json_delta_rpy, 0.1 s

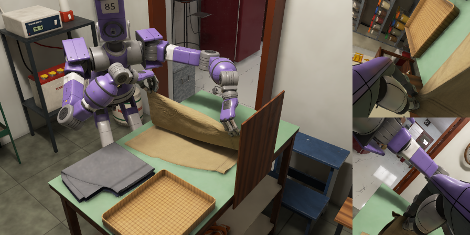R 340 89 1030, -6 39 -92, -38 84 39, 0, tips 15 36 125, 21 50 126, 8 51 127, -13 47 121. L 712 307 956, 35 28 -89, -62 79 0, 0, tips 17 -40 125, 22 -55 127, 2 -50 127, -12 -47 122. Base. Camera 1665 -358 1766, -77 33 -54, 41 91 -2

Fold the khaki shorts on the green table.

{"right": {"position": {"x": -3.6, "y": 9.8, "z": 5.8}, "rotation": {"roll": -0.5, "pitch": -0.6, "yaw": -0.4}}, "left": {"position": {"x": -3.6, "y": 6.7, "z": 4.5}, "rotation": {"roll": 0.1, "pitch": 0.0, "yaw": 0.6}}}
